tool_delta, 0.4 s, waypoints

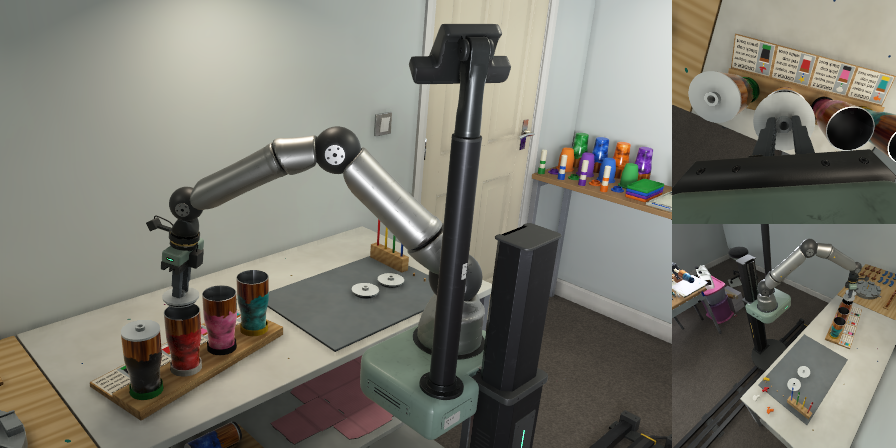R -350 741 1387, -14 99 4, 33 0 94, 21. Base. Camera 986, 1 38 93, 100 -2 0

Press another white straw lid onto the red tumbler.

R497501521500500500479
